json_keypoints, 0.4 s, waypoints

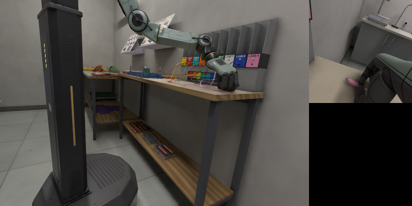R 430 -564 849, 24 -11 -97, -42 -91 0, 0, tips 21 44 129, 25 65 131, 8 53 77, -13 51 68. Base. Camera -312 -827 934, 69 69 -23, 72 -69 7
{"arm": {"points": [401.9, -551.8, 965.3, 434.5, -555.4, 849.4, 426.1, -573.5, 849.3], "thumb": [21.5, 43.7, 129.2], "index": [24.9, 64.6, 131.5], "middle": [8.4, 53.3, 77.1], "ring": [-13.4, 51.1, 68.4]}, "base": [0.0, 0.0, 0.000]}

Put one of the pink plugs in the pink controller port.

{"arm": {"points": [402.0, -551.7, 965.0, 436.9, -550.2, 849.1, 423.8, -578.5, 849.0], "thumb": [22.4, 32.8, 129.2], "index": [23.7, 77.4, 130.5], "middle": [8.4, 52.3, 85.1], "ring": [-13.4, 50.1, 74.4]}}
